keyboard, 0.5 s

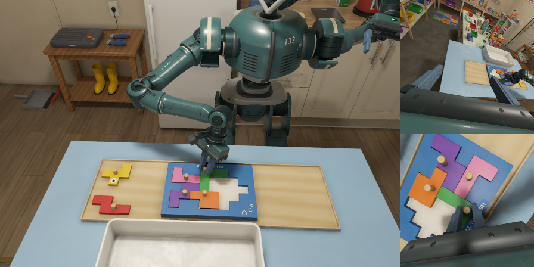R 18 800 661, -22 96 -19, -65 0 76, 22. L 573 462 840, -25 50 -83, -97 -17 19, 110. Base. Camera 847, 0 69 72, 100 0 0

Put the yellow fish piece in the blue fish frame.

R> a59 r39 w1 e7 z10
